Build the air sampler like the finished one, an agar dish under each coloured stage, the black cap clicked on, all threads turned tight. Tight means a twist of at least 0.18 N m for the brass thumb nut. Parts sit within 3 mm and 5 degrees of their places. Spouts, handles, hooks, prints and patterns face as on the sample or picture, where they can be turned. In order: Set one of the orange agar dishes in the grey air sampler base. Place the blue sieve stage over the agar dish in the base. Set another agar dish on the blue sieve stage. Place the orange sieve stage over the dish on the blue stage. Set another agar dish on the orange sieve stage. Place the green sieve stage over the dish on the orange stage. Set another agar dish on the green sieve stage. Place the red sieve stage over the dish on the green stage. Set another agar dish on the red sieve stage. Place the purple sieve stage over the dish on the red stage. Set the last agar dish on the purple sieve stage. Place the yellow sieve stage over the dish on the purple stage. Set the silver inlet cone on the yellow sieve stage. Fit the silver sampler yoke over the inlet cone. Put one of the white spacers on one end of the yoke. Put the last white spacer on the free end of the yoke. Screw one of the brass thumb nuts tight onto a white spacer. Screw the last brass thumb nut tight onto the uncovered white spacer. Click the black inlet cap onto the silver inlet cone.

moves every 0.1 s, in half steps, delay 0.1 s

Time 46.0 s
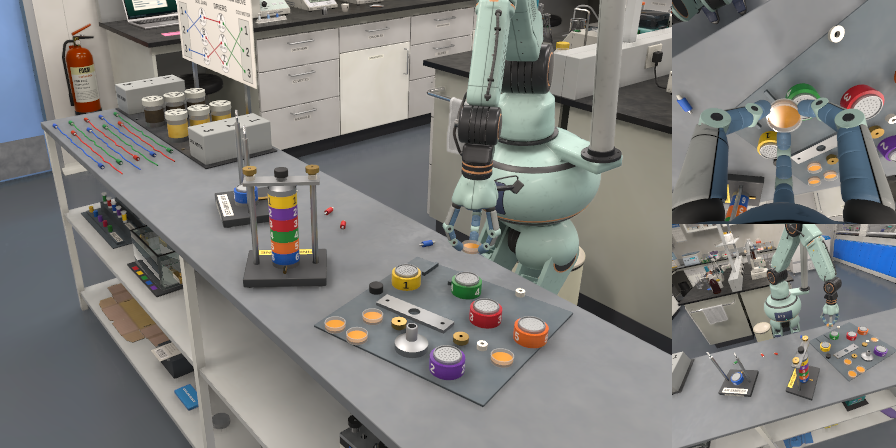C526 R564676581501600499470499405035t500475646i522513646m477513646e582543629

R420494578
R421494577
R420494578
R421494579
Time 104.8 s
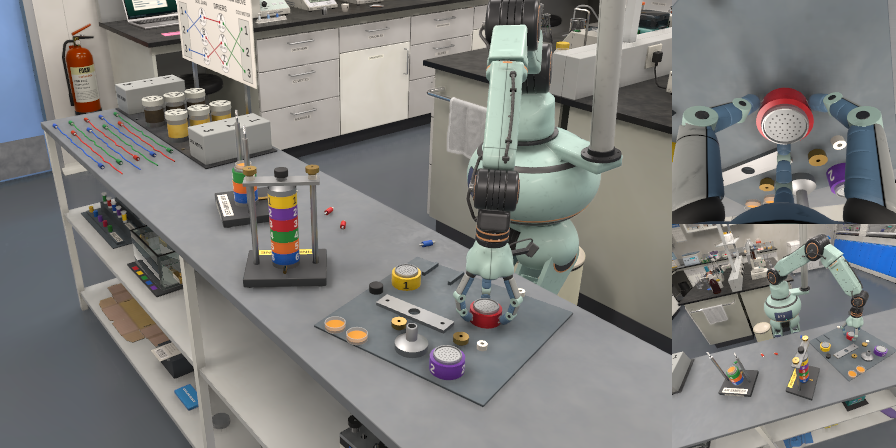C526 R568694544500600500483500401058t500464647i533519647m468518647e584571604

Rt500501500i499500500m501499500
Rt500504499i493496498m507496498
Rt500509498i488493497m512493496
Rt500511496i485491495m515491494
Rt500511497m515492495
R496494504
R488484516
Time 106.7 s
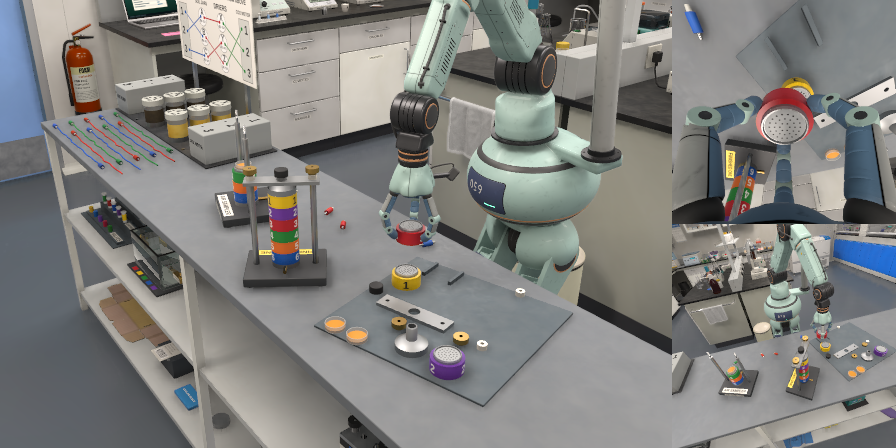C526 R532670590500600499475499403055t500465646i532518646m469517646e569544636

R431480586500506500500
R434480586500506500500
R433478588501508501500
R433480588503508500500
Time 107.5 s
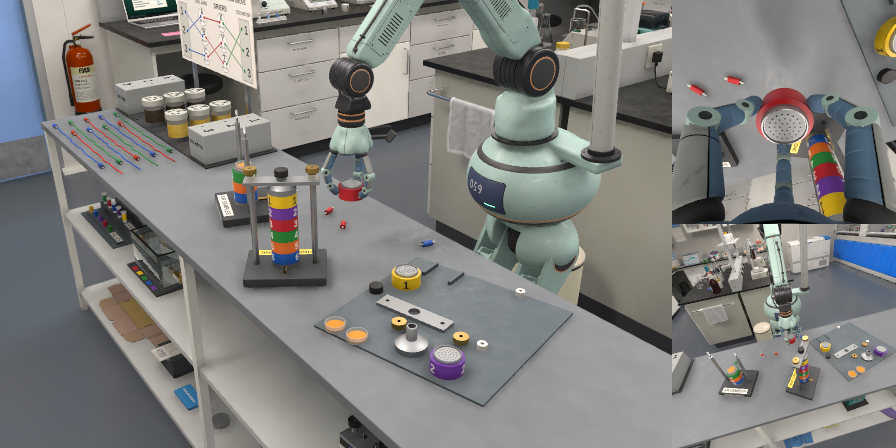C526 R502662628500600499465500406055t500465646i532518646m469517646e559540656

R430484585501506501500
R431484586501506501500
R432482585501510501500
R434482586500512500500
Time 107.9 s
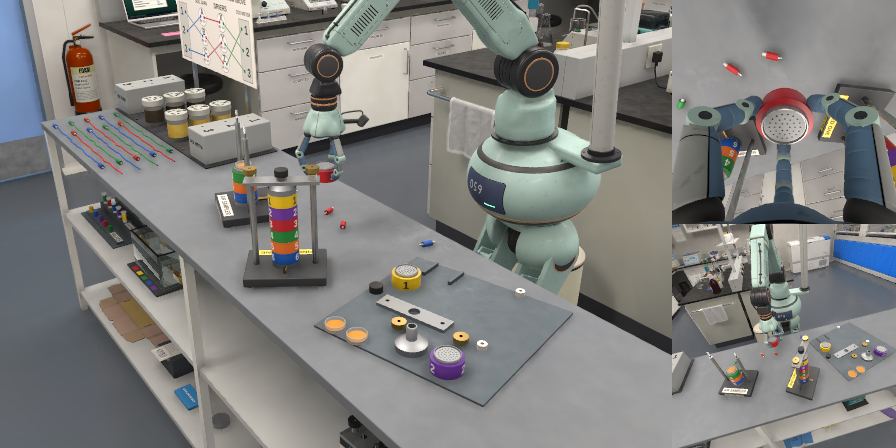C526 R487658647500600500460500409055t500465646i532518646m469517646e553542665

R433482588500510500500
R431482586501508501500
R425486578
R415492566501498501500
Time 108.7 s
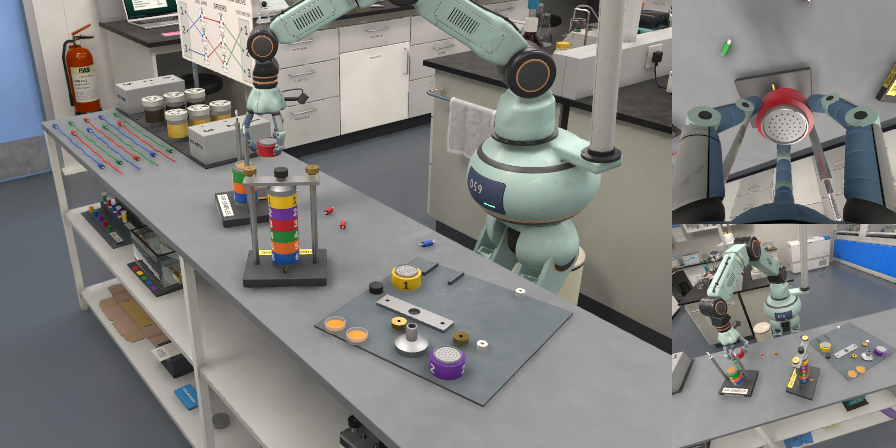C526 R450655674500600500465500406055t500465646i532518646m469517646e532565677

R428510507501480501500i485493496m515494496
R451510503500486503500
R473506500500492503500
R490502499
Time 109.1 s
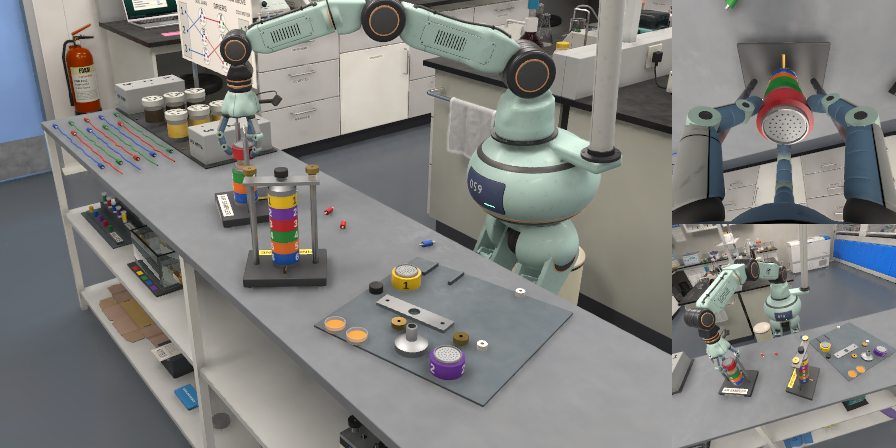C526 R439657676500600500476500403055t500466646i532518647m469518647e524581678

hold
hold
hold
R500512500
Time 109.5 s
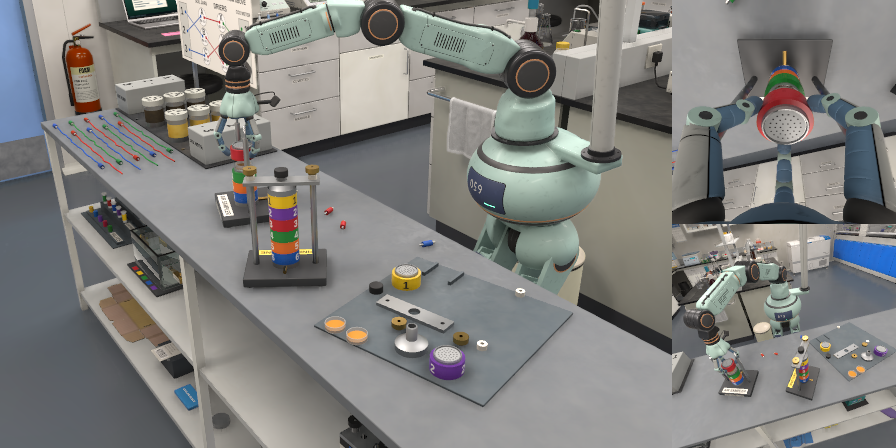C526 R438658675500600500476500403055t500466646i532518647m470518647e524581678

R501526501
R501530501
R500524500
R500518500
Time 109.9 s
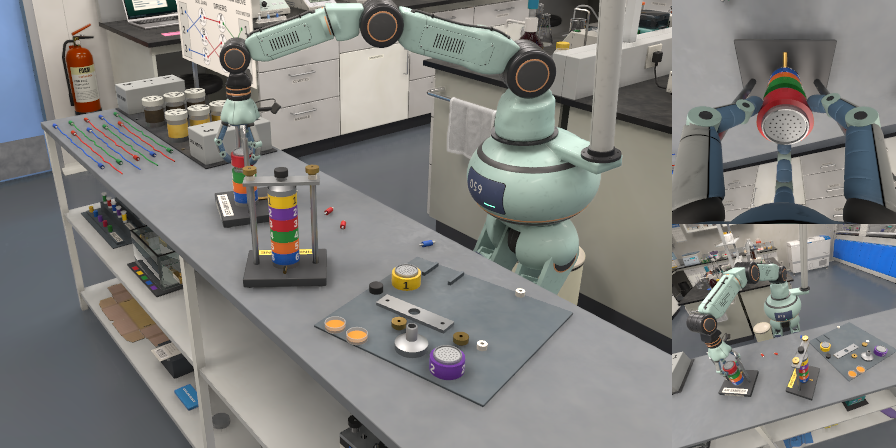C526 R438663676500600500476500403055t500466646i532518647m470518647e523583678

R500514500
R500512500
R500508500
R500504500
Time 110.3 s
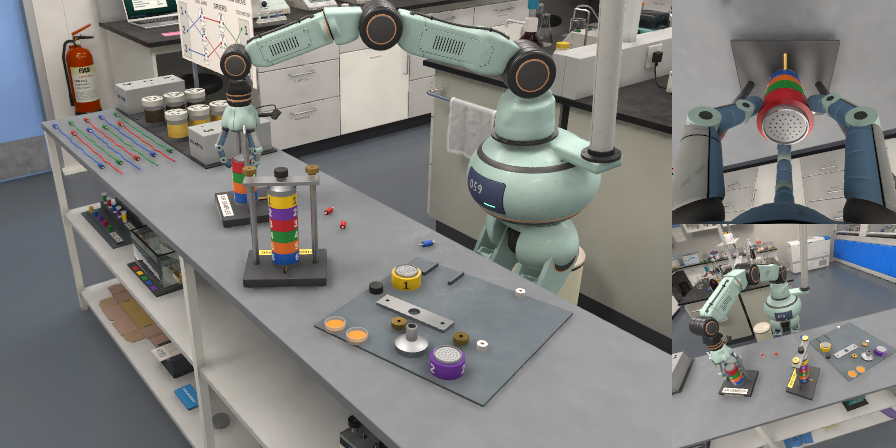C526 R438666676500600500476500403055t500466646i532518647m470518647e523584678

hold
hold
hold
hold
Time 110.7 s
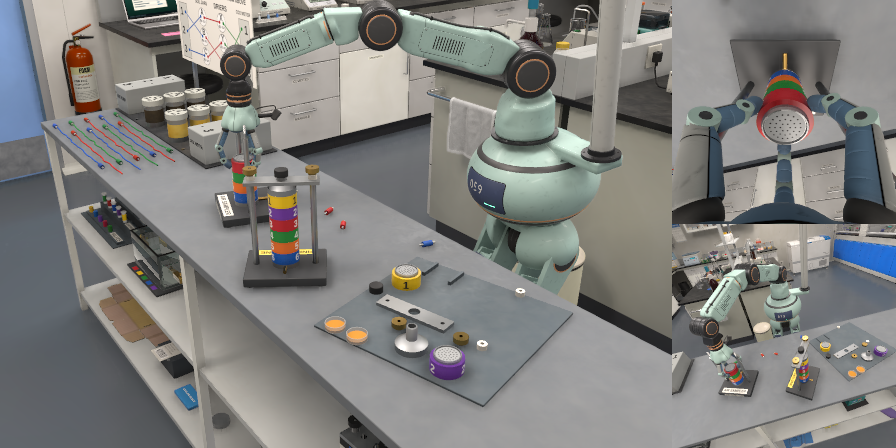C526 R438666676500600500476500403055t500466646i532518647m469518647e523584678

hold
Rt500508498i488494497m512494497
Rt500503499i495498499m505498499
Rt500499500i501500500m499500500
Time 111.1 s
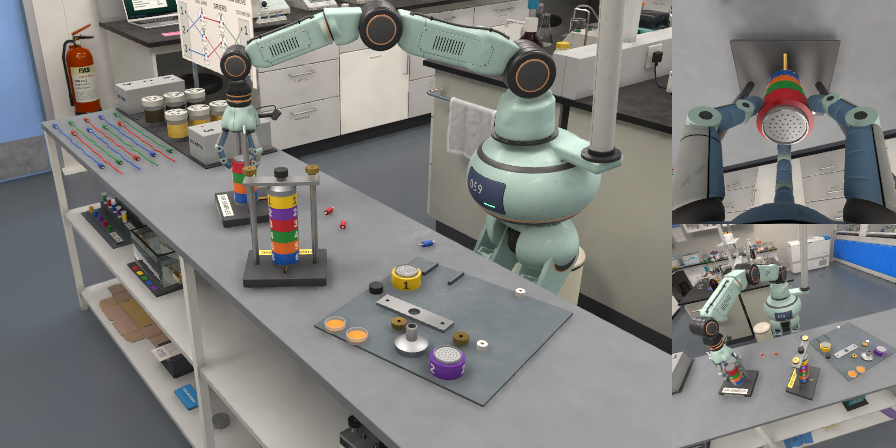C526 R438666676500600500476500403056t500466646i532519647m469518647e523584678

Rt500497500i503501500m498502500
Rt500495500i504502500m496502500
Rt500493500i505503500m495503500
Rt500495500i502502500m496502500
Rt500498500m498501500
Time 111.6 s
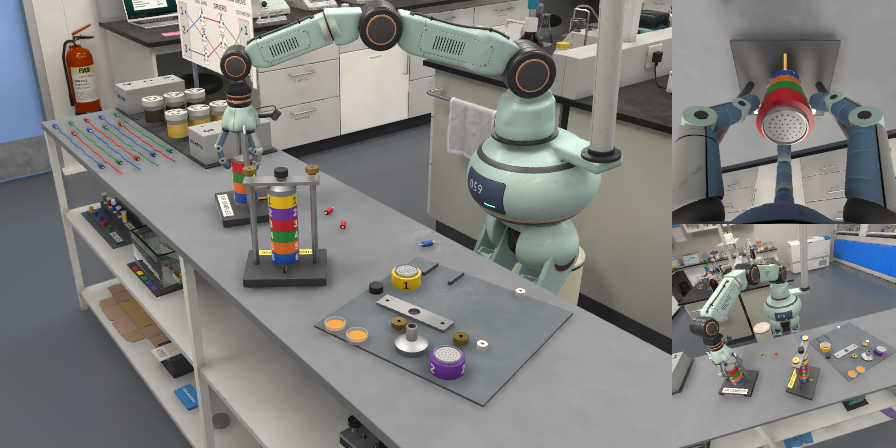C526 R438666676500600500476500403067t500459646i537521647m465521647e523584678

Rt500498500i501501500m498501500
R500498500
R500492500
R500482500
R500472500
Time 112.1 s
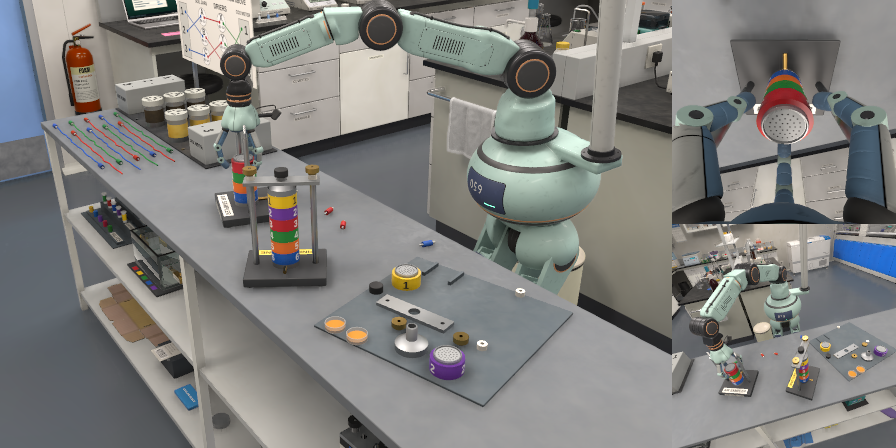C526 R438665676500600500476500403071t500457646i538522647m463522647e523583678

R506468500
R513468501499502499500t500504500i496497500m504497500
R528462502499506499500t500505500
R547458502500508500500i496497500m504497500
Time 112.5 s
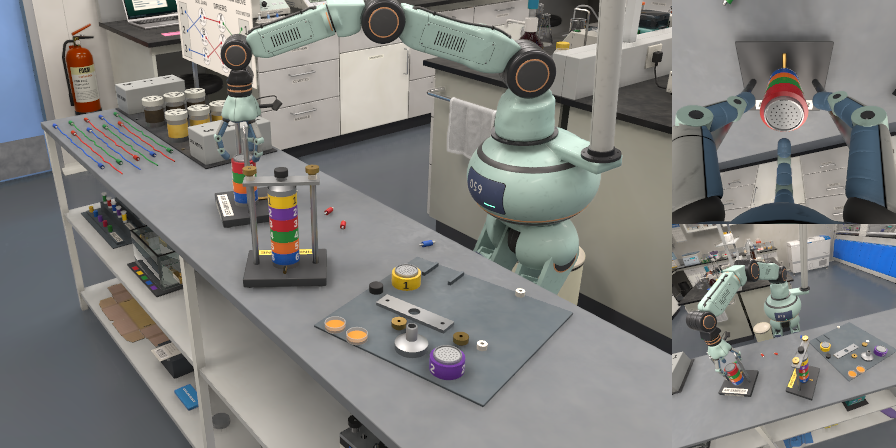C526 R440659676500600500476500403070t500457646i537522647m463522647e525579678

R568466497500510500500t500505500i496498500m505497500
R585480491500514500500t500505500i496498500m505497500
R585502478501520499500t500501500i499500500m501499500
R581520463500520497500t500504499i494497498m506497498
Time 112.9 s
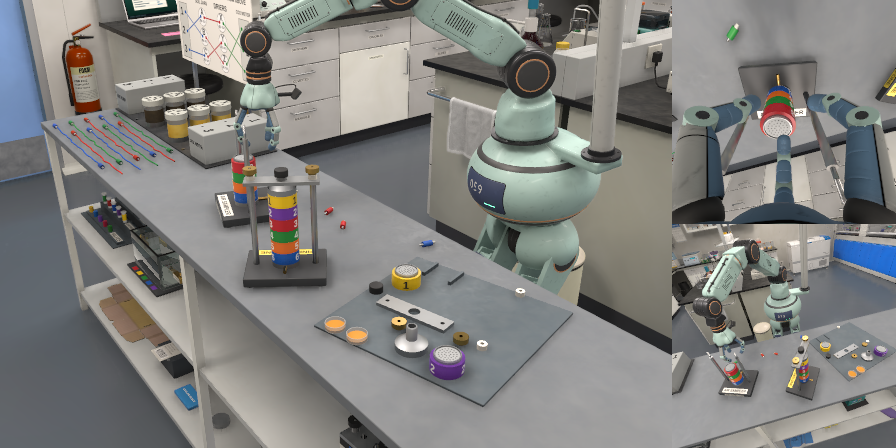C526 R454652675499600500468499405057t500464646i532518647m469518647e535559677

R560534444499516499500t500501500i498499500m501500500
R541540429500512500500t500504500i495497499m506497499
R518538424t500507499i491495498m509495498
R499532428500502497500t500500501i501500500m499501500
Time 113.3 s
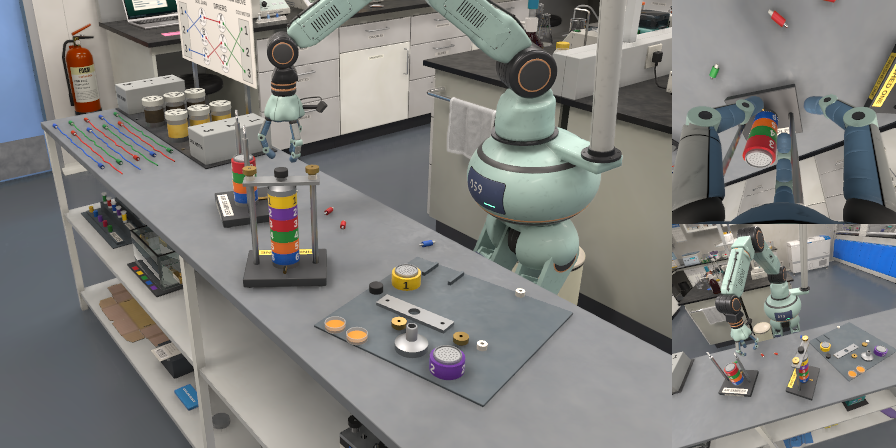C526 R468659662499600500455500410048t500467646i528516646m473516646e542553670

R492524444i503502501
R491516462t500496501
R495508482499500501500
hold
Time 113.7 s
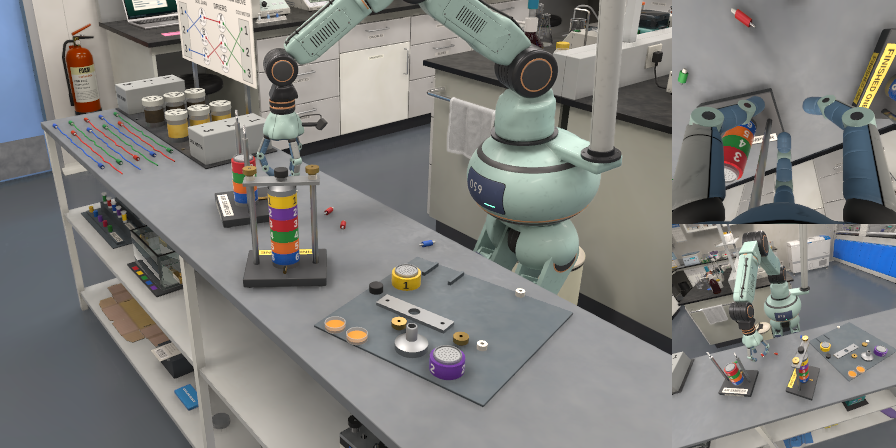C526 R466664651500600500455500411050t500467647i528517646m472517646e539557665

hold
R500500500
hold
B500503500
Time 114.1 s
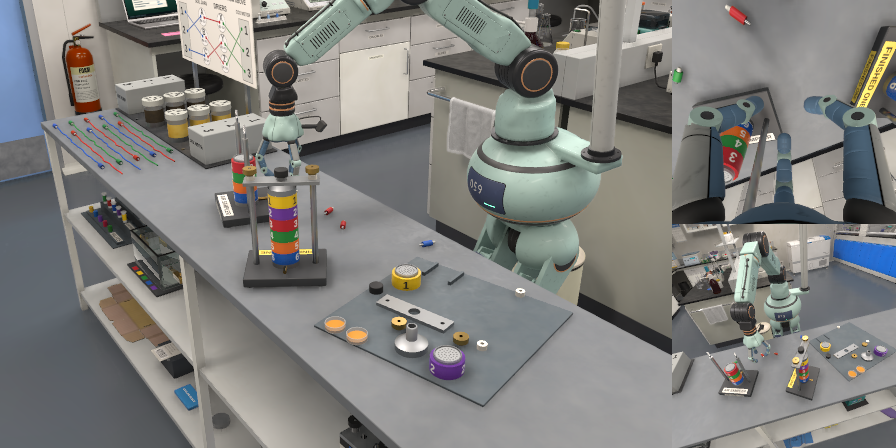C526 R466664650500600500455500411051t500466647i529517646m471517646e539557665

B499508500
B498514500
B496519500
B496524500
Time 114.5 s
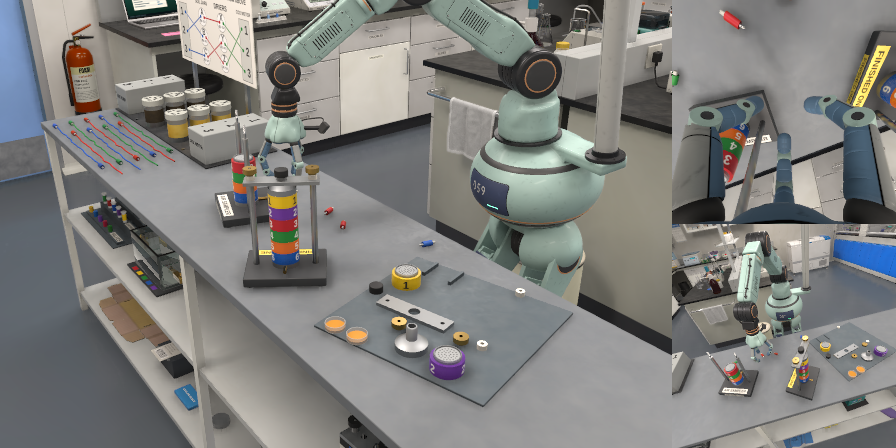C526 R469664646500600500455500411051t500466647i529517646m471517646e542557661

B495528500
B495531500
B495534500
B494535500
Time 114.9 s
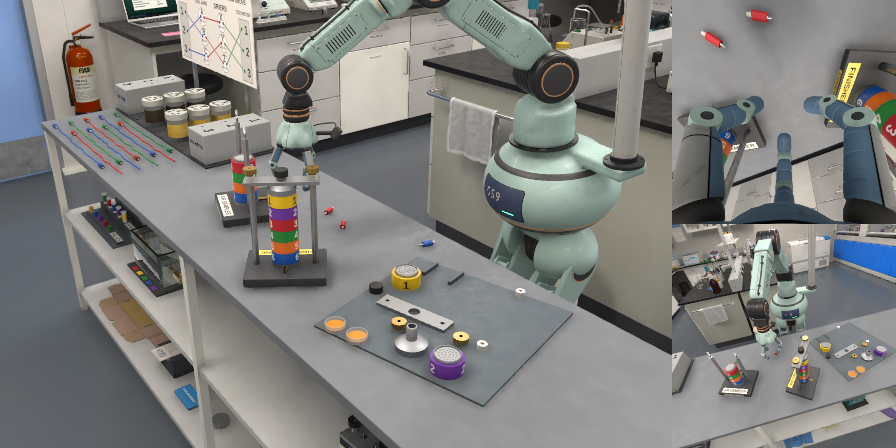C526 R477664635500600500455500411051t500466647i529517646m471517646e550557650

B494535500
B494535500
B495534500
B495531500
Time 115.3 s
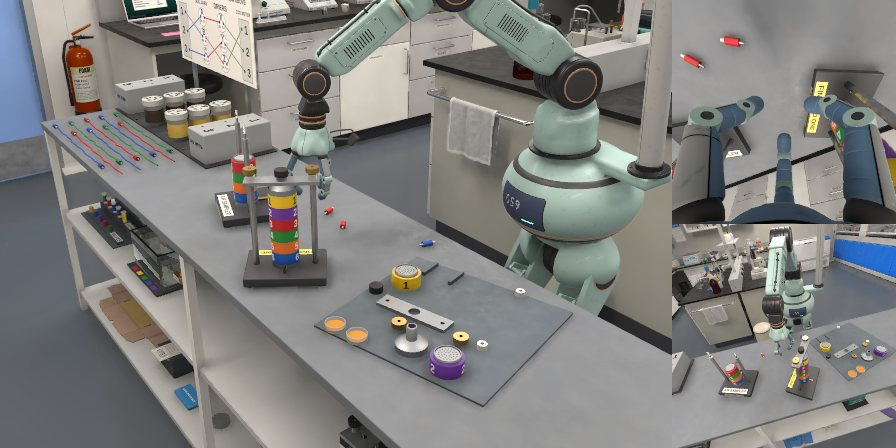C526 R487664623500600500455500411051t500466647i529517646m471517646e560557638

B495528500
B496523500
B497518500
B498513500
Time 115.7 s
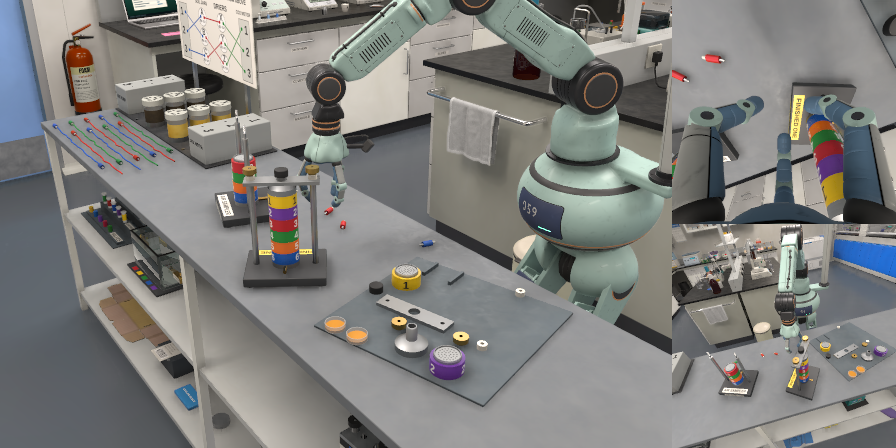C526 R493664615500600500455500411051t500466647i529517646m471517646e565557630

B499508500
hold
hold
hold
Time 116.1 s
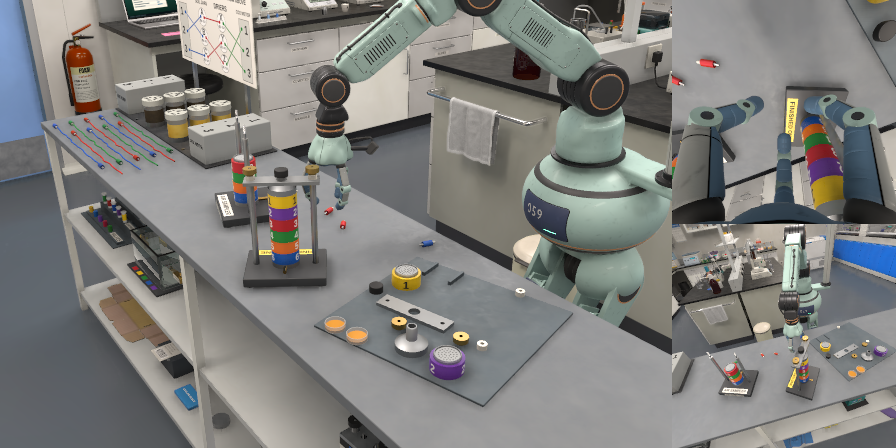C526 R494664612500600500455500411051t500466647i529517646m471517646e567557627

hold
hold
R515502495500506500500
R534504490500512500500
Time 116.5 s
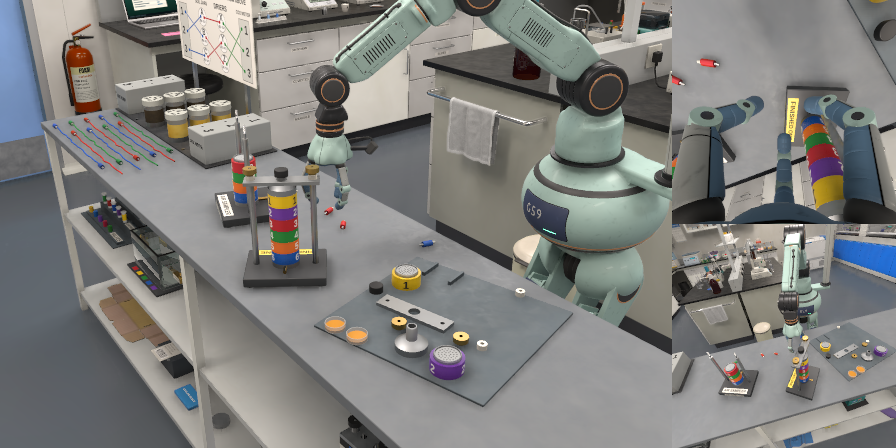C526 R496665612500600500453500412051t500466647i529517646m471517646e568556627

R554506477500520500500
R568508462500528500500
R567510437500532500500
R558512414499530499500
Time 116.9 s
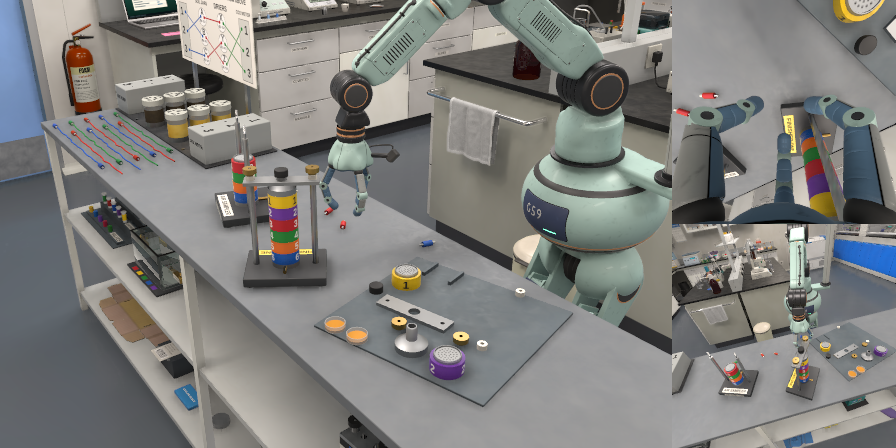C526 R509666604499600500437500422051t500466647i529517646m471517646e574550623

R531516398499528499500
R504518392499524499500
R485520393499520499500
R472522395500516500500
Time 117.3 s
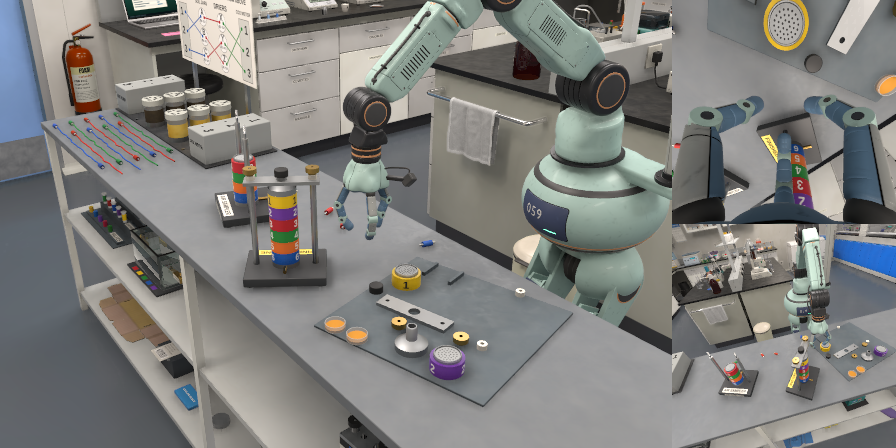C526 R512670584500600500425500434051t500466647i529517646m471517646e575553615

R465528397500512500500
R461534401497510500500
R459540402497510500500
R460542405499510501500
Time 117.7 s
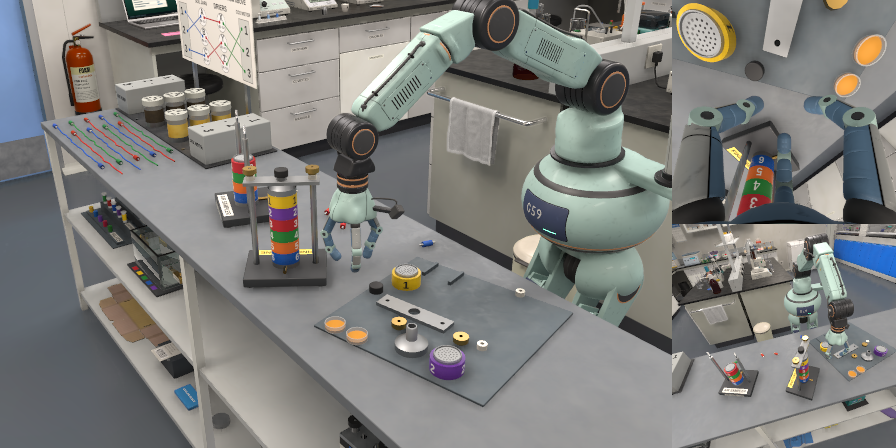C526 R503677559501600500418501442051t500466647i529517646m471517646e568575599

R460542411499508501500
R464540421499506501500
R474532443497504503500
R484524464496504504500
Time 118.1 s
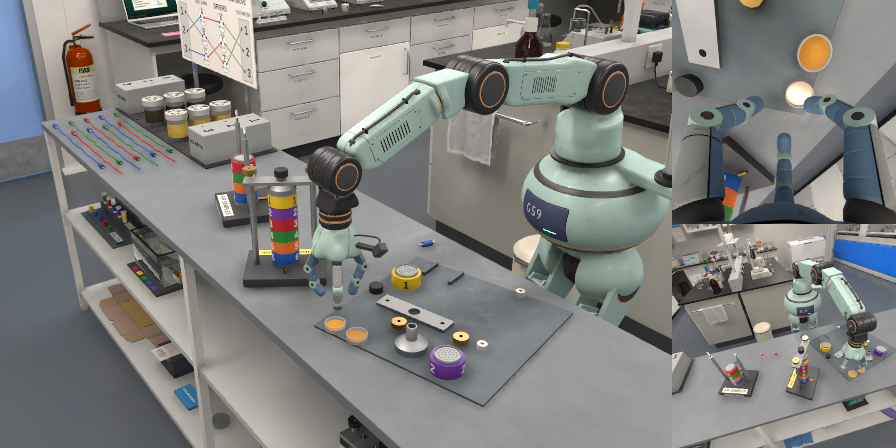C526 R496685543501600501415501447051t500466647i529517646m471517646e565597592

R492512482
hold
hold
hold
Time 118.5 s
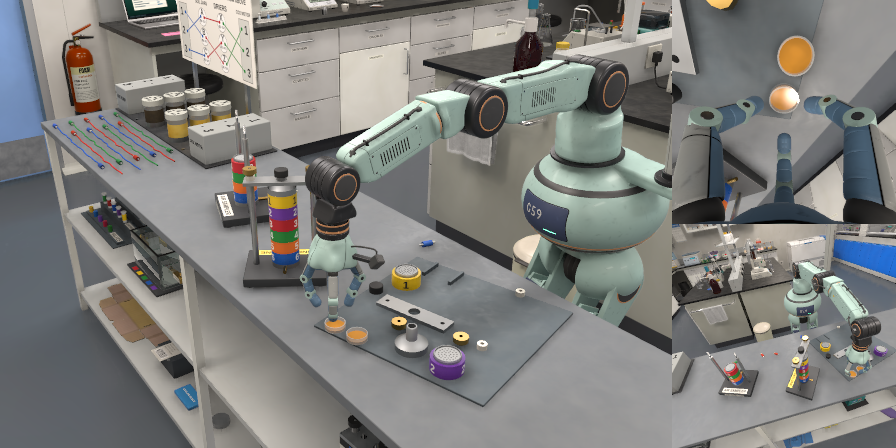C526 R495687539499600499415499448051t500466647i529517646m471517646e565608590

hold
R504502496
R507508493501500499500
R505522494
R503534500501500501500
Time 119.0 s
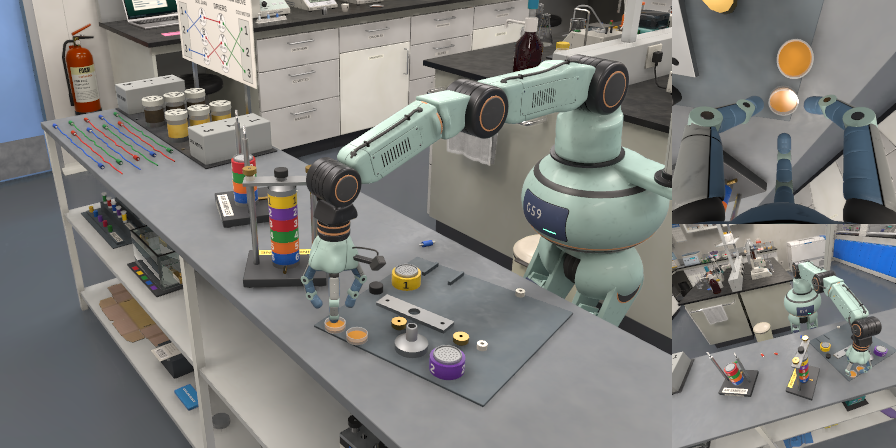C526 R496688539500600499415499448051t500466647i529517646m471517646e565612589

R500532500
R500524500499500501500t500506500i496498501m503498501
R500516500
R500508500t500506500i496497500m504497500
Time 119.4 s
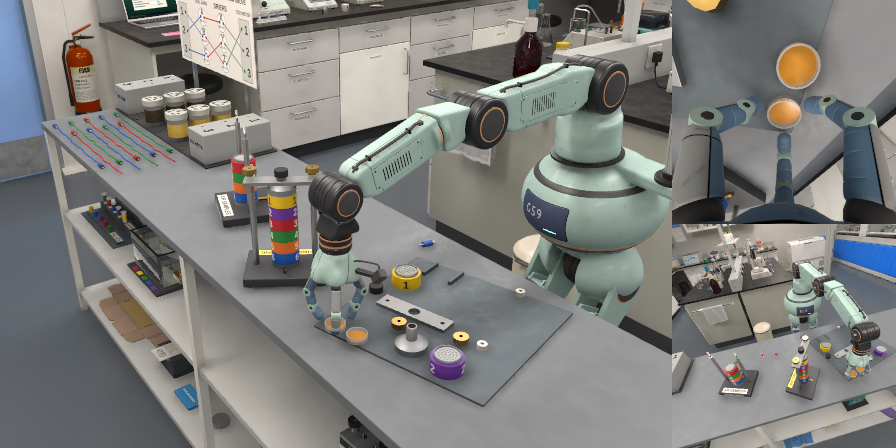C526 R496694539498600499415498448048t500469647i527516647m472516647e565613589

Rt500506500i495497500m505497500
Rt500506500i495497500m505497500
Rt500506500i495497500m505497500
Rt500502499i497498499m503498499
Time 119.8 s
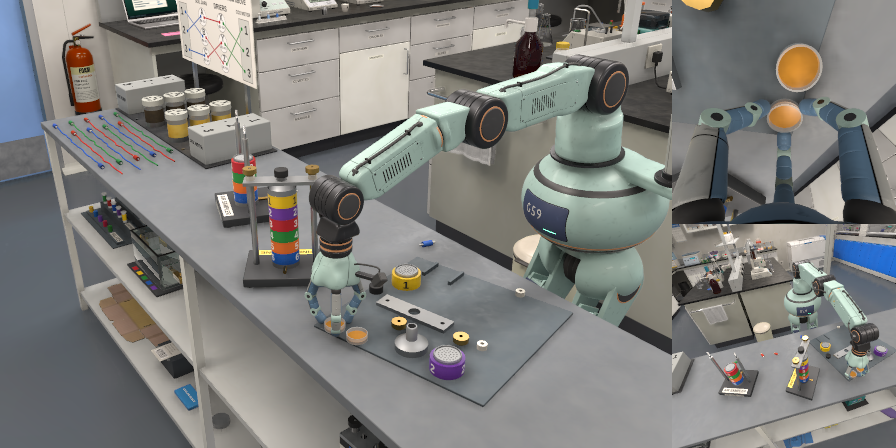C526 R496695539498600499415498448037t500475647i523514648m476514648e565613589

Rt500505497i492495496m507495496
Rt500508496i488493494m511493494
Rt500510496m512493495
hold
R499498501m511494496
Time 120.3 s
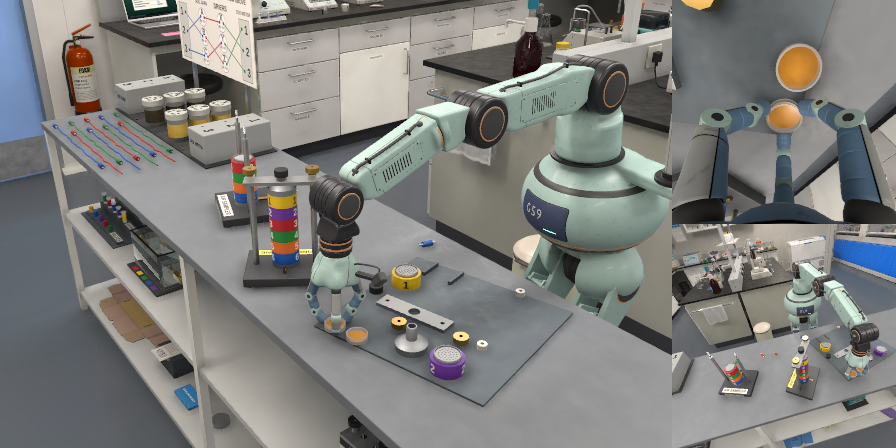C526 R496695539498600499415498448035t500476647i522513647m477513646e565613589

R496486504500498500500
R493470510501496499500
R491448522501494499500
R486432530501490499500
